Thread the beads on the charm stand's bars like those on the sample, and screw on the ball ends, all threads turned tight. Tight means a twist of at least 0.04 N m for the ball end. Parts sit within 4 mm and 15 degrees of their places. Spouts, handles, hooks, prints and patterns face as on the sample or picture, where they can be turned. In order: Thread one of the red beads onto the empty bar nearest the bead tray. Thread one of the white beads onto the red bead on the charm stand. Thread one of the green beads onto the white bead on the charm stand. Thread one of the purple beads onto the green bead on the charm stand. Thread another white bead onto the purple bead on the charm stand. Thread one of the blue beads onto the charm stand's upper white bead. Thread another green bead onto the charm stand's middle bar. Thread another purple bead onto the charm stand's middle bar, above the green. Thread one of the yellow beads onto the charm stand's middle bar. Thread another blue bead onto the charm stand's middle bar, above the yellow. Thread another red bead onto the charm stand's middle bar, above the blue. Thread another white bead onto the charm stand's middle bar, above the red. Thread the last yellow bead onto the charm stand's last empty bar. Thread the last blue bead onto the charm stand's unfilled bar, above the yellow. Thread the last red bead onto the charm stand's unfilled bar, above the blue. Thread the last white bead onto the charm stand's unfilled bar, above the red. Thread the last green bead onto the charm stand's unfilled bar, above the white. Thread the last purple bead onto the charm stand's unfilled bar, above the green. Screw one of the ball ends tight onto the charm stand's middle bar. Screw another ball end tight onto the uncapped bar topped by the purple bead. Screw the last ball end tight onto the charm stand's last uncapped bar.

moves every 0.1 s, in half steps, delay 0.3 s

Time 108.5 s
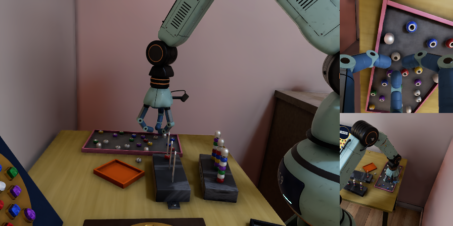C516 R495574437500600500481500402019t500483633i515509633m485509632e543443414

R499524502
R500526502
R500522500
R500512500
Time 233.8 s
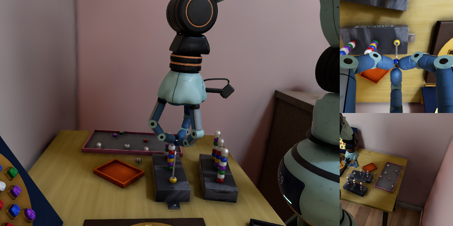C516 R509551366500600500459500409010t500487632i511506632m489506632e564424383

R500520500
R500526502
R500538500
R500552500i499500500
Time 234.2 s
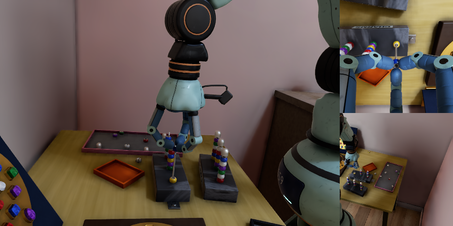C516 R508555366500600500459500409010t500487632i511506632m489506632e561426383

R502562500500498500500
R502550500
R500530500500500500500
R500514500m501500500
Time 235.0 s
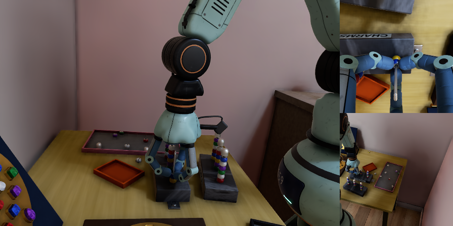C516 R508570366500600500459500409010t500487632i511506632m488506632e550433380

Rm498501500
hold
hold
hold
R500478500
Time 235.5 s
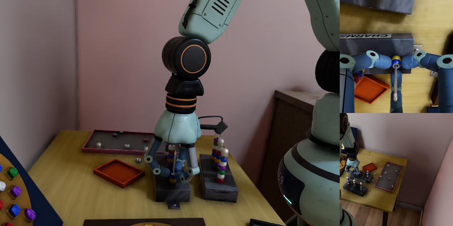C516 R508570366500600500459500409018t500483632i514508632m485508632e550433380

R500454500
R500432500
R500420502
R497430511
R490452527
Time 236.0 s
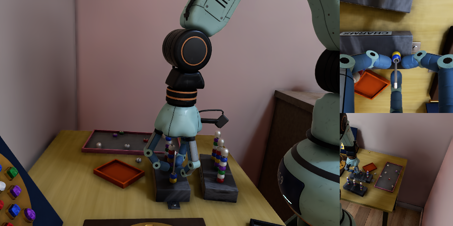C516 R508563366500600500459500409018t500483632i515508632m485509632e557429381

R479476557
R472494579
R469504592500502500500
R468506598
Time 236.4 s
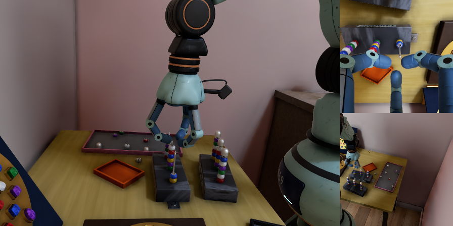C516 R507550370500600500459500409018t500483632i515508632m485509632e564424386

R468512598502502500500
R467520594
R469532592
R470538590
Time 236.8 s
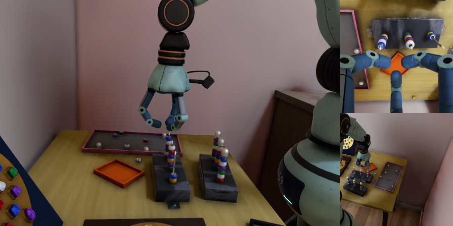C516 R500551390500600499458499409018t500483632i515508632m485509632e560427392

R471548585500502502500
R473556583
R474558578
R477556574502502500500
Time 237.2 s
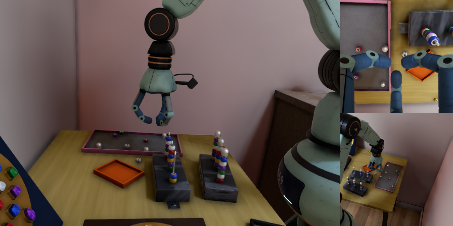C516 R494558411500600499458500409018t500483632i515508632m485509632e550433400

R482548554
R489536531
R495518514
hold
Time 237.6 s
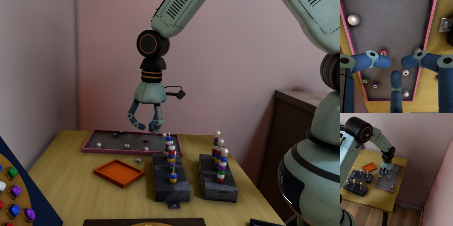C516 R488570427501600499457500410018t500483632i515508632m485509632e541443409

R500500500
hold
R500502500
R500512500
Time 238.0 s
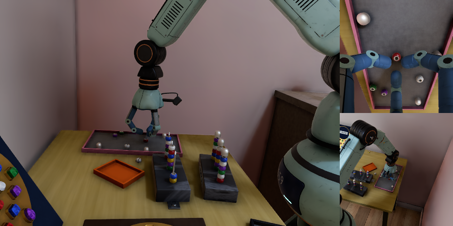C516 R487574430500600500456500410018t500483632i515508632m485509632e539445410

R500522500
R500526500
R500522500
hold
R502502500
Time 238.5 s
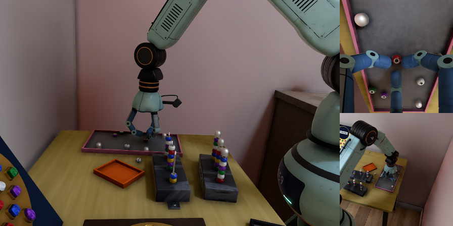C516 R487577430500600500456500410018t500483632i515508632m485509632e537447411

Rt500505500i496498500m504498500
hold
Rm504498500
Rt500504501i496498500m504498500
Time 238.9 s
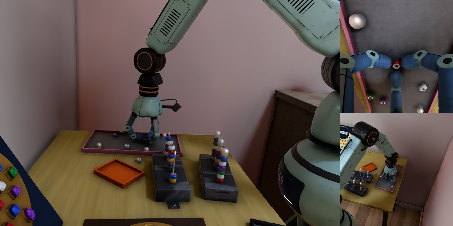C516 R488579430500600500456500410018t500483632i515508632m485509632e537448411

Rt500504501i496498500m504498500
Rt500500499i499499499m501499499
R500502500m502499498
Ri499499498
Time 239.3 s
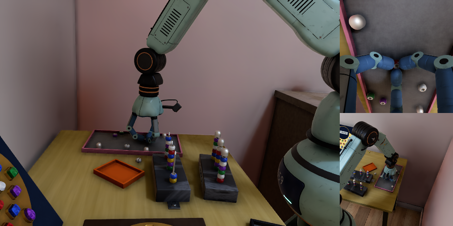C516 R488579430500600500456500410010t500488633i511507633m488507633e537448411

hold
hold
R502480491
R505458480t500501500
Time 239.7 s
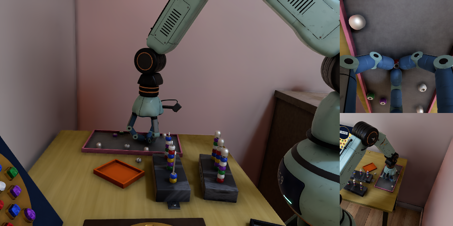C516 R487579430500600500456500410010t500487632i511506632m489506633e537448411

R514440457
R522432437500498500500
R525430424
R526432420m501500499
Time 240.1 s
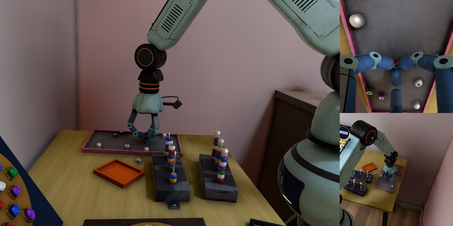C516 R488573427500600500456500410010t500487632i511506632m489506633e541442408

R527438417
R529446415
R529456409500498500500
R532468404
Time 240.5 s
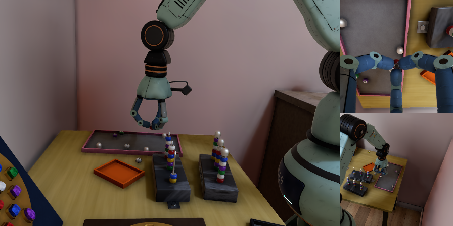C516 R494558410500600500457500410010t500487632i511506632m489506632e553431398

R534480401498498499500
R532490402
R532496402
R532502404
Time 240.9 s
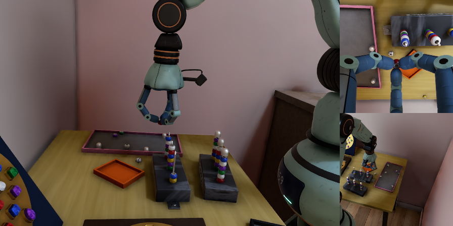C516 R502549387500600501458500409010t500487632i511506632m489506632e562425390

R524510428498498500500
R513516460
R504510483
R501504494i498499499
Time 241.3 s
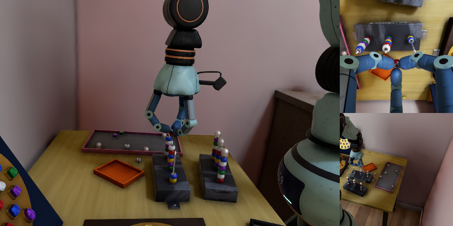C516 R508549369500600500459500409010t500487632i511506632m489506632e565424384

hold
hold
R500508500t500501499
R498518500i499499499m501499500
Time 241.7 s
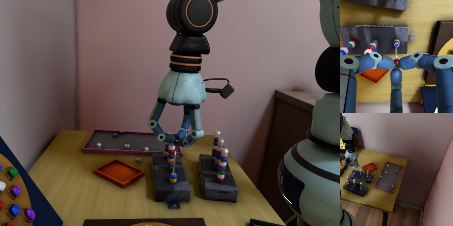C516 R509551366500600500459500409010t500487632i511506632m489507632e564424383

R498520500
R500518500
R500522500
R500530500
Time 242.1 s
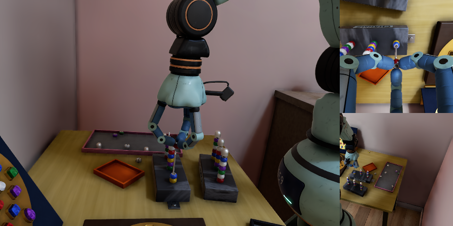C516 R509553366500600500459500409010t500487632i511506632m488507633e562425383

R500542500
R500552500
R500544502
R502528501
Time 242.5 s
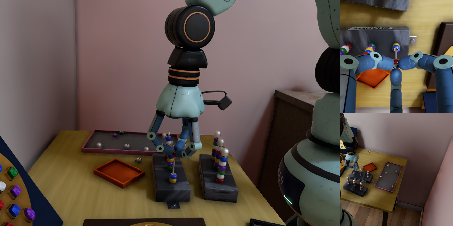C516 R508559366500600500459500409010t500487632i511506632m488506633e557428382

R502512500m501500500
Rt500499500i501501500m499501500
R500500500t500496500i503502500m497502500
Ri504502500
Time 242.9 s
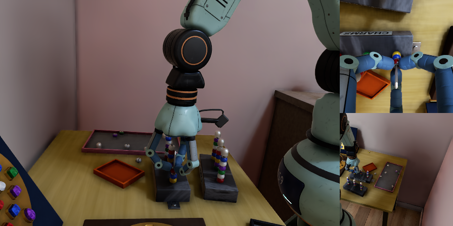C516 R509567366500600500459500409010t500487632i511506632m488507633e552432380

Rm497502500
hold
Rt500499501i501501501
hold
